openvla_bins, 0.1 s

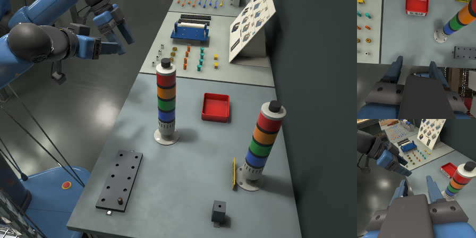R -202 -202 722, 42 -22 88, 88 35 -33, 50. L -179 -250 892, 44 73 52, -26 66 -70, 68. Base. Camera 1503, 2 -72 -69

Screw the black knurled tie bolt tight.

133 125 131 119 120 126 115 128 128 128 128 128 128 183 128 128 128
